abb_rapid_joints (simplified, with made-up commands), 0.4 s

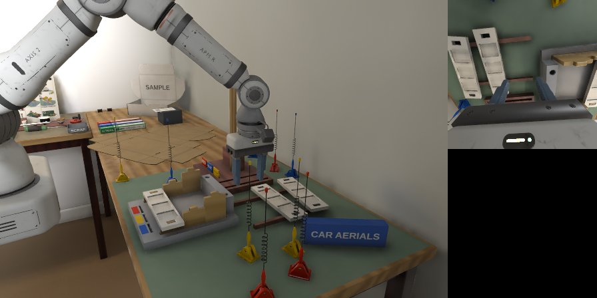R joints 27 44 87 4 51 -113, 602 -268 95, 0 6 -100, -99 12 0, 58. Torso joints 479. Base. Camera 159 -866 431, 50 80 -33, 85 -53 -1
MoveAbsJ [27.3,43.9,86.9,3.7,50.7,-112.9], v10, fine, tool0;
g_MoveTo 58.2;
Set_torso [479.1];
Set_base [0.0,0.0,0.0];

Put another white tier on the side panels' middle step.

MoveAbsJ [25.6,54.4,70.0,0.5,55.8,-109.3], v200, fine, tool0;
Set_base [-0.1,0.0,0.0];
